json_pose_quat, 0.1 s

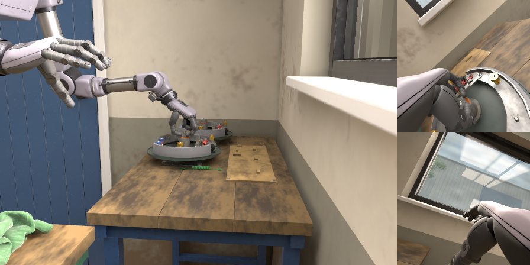R 380 -258 310, 70 26 -67, 71 -17 68, 96, tips 15 -12 123, 26 105 124, 5 106 125, -16 106 122, -40 102 103. L 478 343 85, 1 1 -100, -99 16 -1, 8, tips 22 -29 108, 22 -59 108, 5 -45 63, -12 -43 55, -28 -40 51. Base. Camera 670 -926 346, -11 98 -19, 99 11 0
{"right": {"position": [0.380, -0.258, 0.310], "rotation": [0.158, 0.665, 0.625, 0.376], "gripper": 0.096, "thumb": [0.015, -0.012, 0.123], "index": [0.026, 0.105, 0.124], "middle": [0.005, 0.106, 0.125], "ring": [-0.016, 0.106, 0.122], "little": [-0.040, 0.102, 0.103]}, "left": {"position": [0.478, 0.343, 0.085], "rotation": [0.007, -0.650, 0.760, 0.002], "gripper": 0.008, "thumb": [0.022, -0.029, 0.108], "index": [0.022, -0.059, 0.108], "middle": [0.005, -0.045, 0.063], "ring": [-0.012, -0.043, 0.055], "little": [-0.028, -0.040, 0.051]}, "base": [0.000, 0.000, 0.000]}

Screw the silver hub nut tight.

{"right": {"position": [0.381, -0.256, 0.310], "rotation": [0.157, 0.665, 0.625, 0.377]}, "left": {"position": [0.480, 0.351, 0.086], "rotation": [0.009, -0.616, 0.788, 0.005], "gripper": 0.000, "thumb": [0.017, -0.046, 0.099], "index": [0.021, -0.045, 0.099], "little": [-0.027, -0.040, 0.051]}}
